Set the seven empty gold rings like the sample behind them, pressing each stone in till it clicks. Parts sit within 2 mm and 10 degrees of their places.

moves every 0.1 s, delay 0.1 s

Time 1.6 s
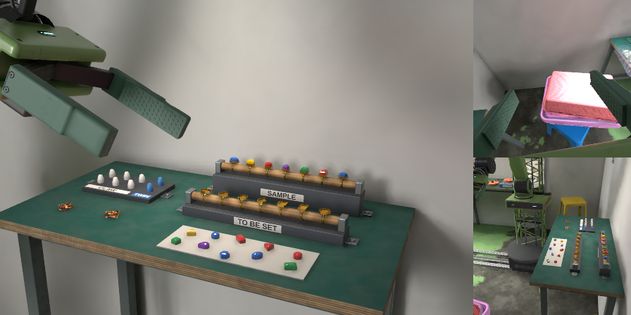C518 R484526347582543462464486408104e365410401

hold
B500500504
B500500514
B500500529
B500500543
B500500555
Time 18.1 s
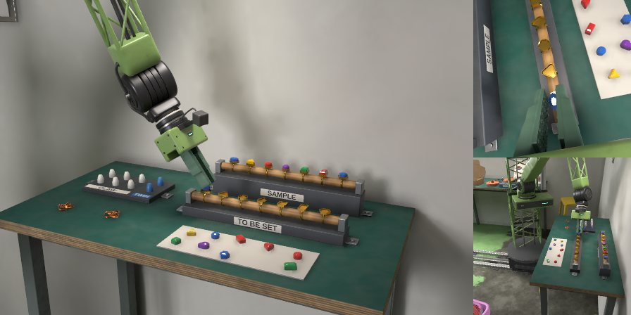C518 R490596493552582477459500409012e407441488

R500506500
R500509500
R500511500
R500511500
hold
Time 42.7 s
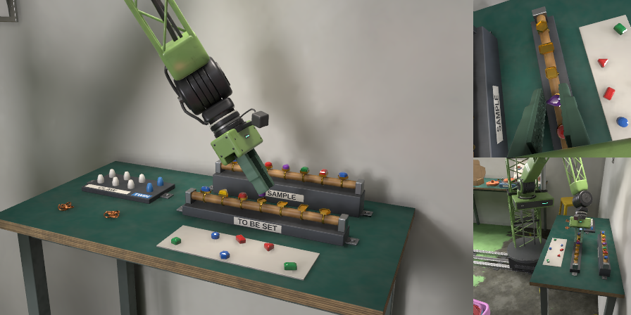C518 R518593480552582476458500409020e419448477

hold
hold
R500502499
R500505498500499500500
R500506499
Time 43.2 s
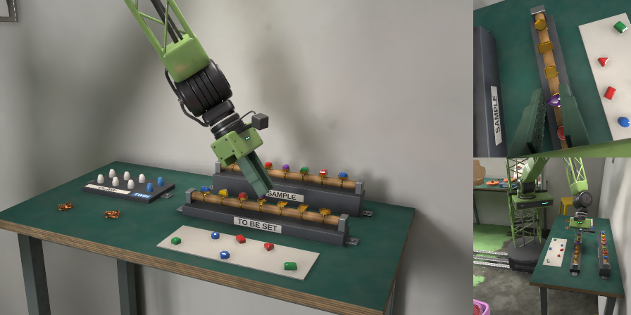C518 R518594480552582476458500409020e419449477

R500505500
R500505500
R500506500
R500509500
R500511500
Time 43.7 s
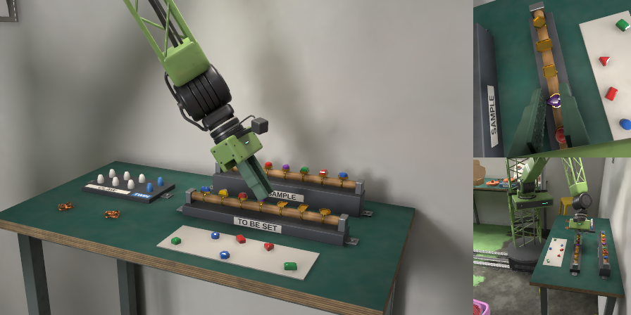C518 R518596480553581476459500409019e420450477

R500511499
R500512499
hold
hold
R500508500
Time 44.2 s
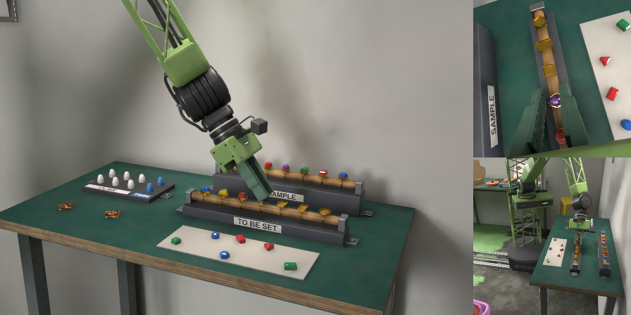C518 R518596480554581476459500409019e421451477

R500504500
R500501500
R500499500
hold
hold
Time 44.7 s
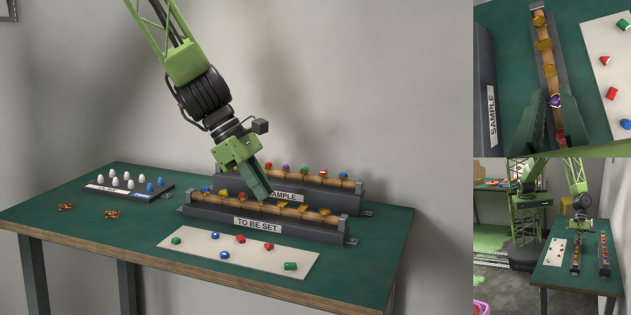C518 R518596480552582476459500409019e420450477

R500499500500500500512
hold
hold
hold
R500499500500500500495
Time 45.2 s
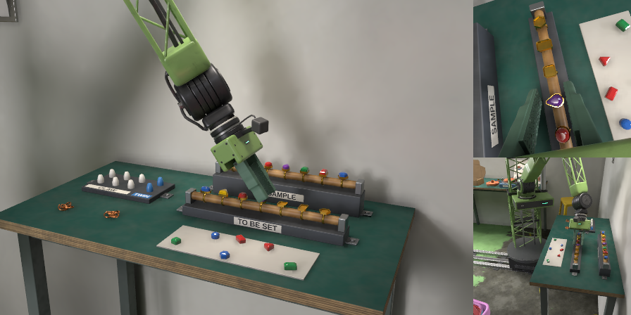C518 R518596480553582476459500409032e420450477

R499493500
R497488499501501499500
R488486493501504498500
R477489487501506499500
R465496482500507500500
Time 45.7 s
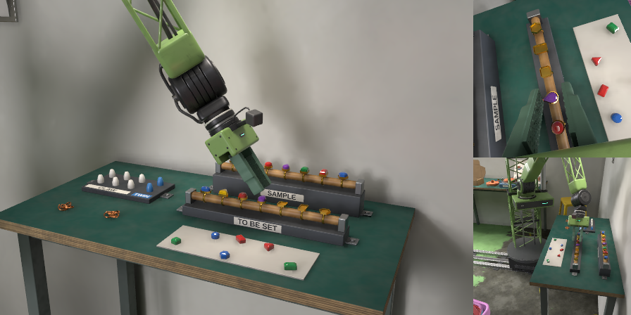C518 R515591478553581475455501411027e417447476

R458502478500509500500
R456509477500509501500
R457512476500509501500
R457515477499509501500
R457516478499509501500
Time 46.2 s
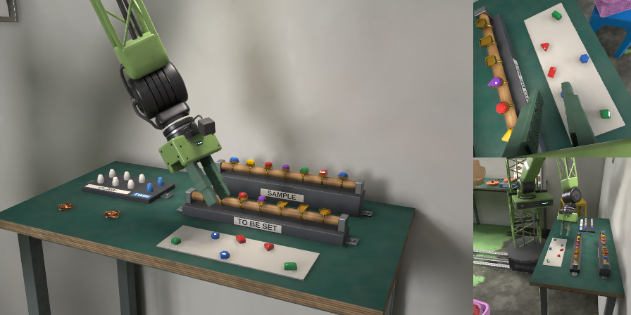C518 R493594466548581467442502418027e411440473

R461518480500508502500
R467519482500507502500
R480518489500505501500
R491514496500503500500
R498510499
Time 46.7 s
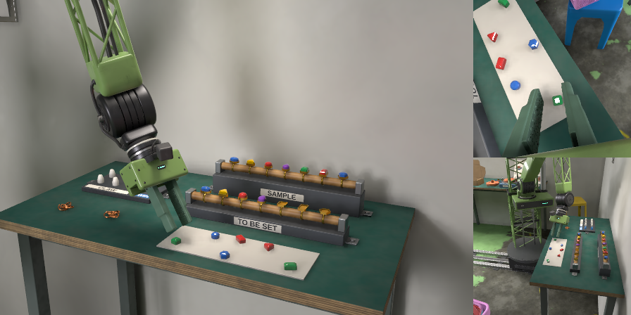C518 R477603458543582462433501426027e413441472

R499506499
R500503500
R500501500
hold
hold
R501503500
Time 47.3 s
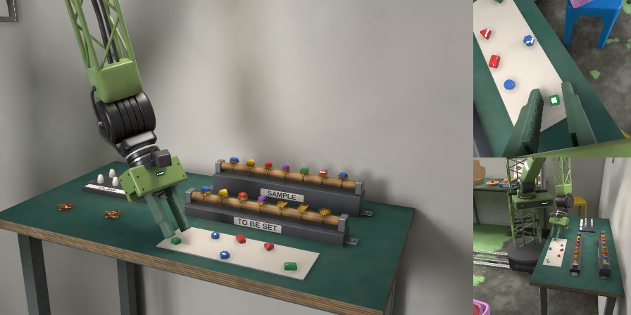C518 R477605457543582462432501426027e415443473

R501506500
R501507500
R500506500
R500505500
hold
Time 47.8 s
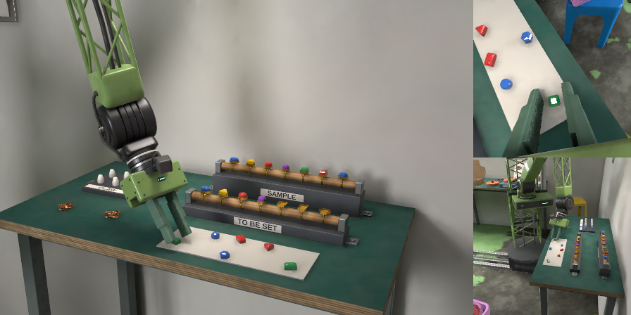C518 R477608457543582461432500426027e417445473

hold
R500500500500500500473
hold
hold
hold
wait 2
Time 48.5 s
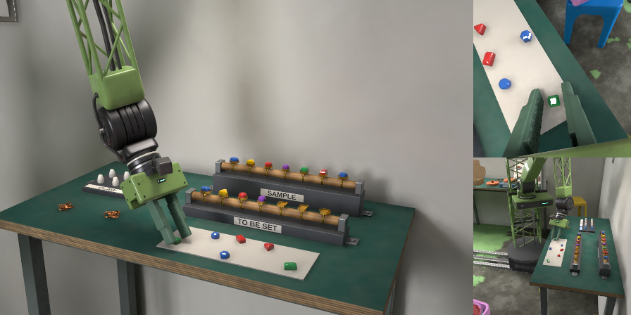C518 R477608457543582461432500426023e417446473

hold
hold
R500498501
R501492501500499500500
R503485501
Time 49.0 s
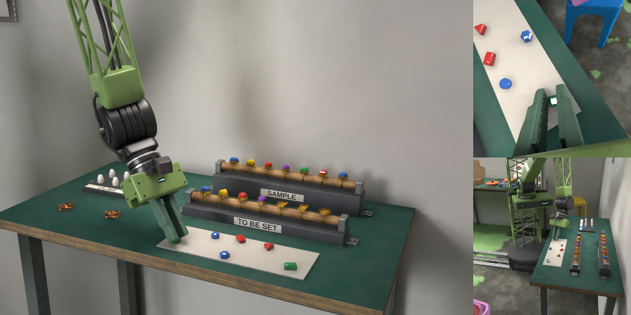C518 R477608458543582462433500426013e417446473

R515479504499497500500
R529476510499495500500
R540479514500493500500
R546483516500493500500
R550487517500493499500
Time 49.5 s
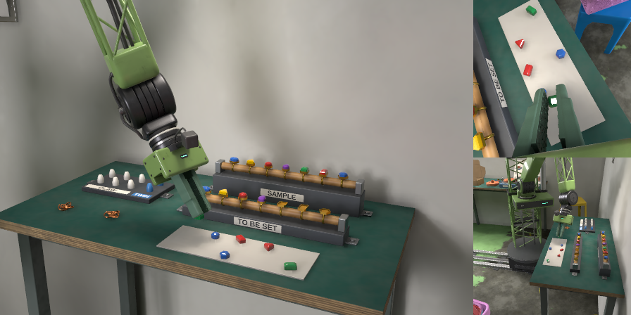C518 R490597462545582465439500421013e413441472

R550487518501492499500
R550487517501491499500
R550488517500491499500
R548493516500492498500
R543498515500493498500
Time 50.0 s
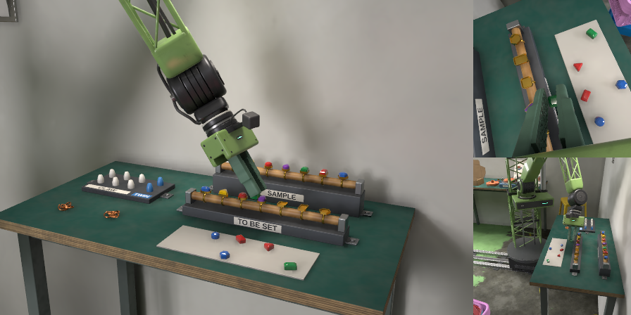C518 R517591472551582472451500413013e417445472

R530505510500494500500
R515509506500496501500
R505508502
R501506501500499501500
R500504500
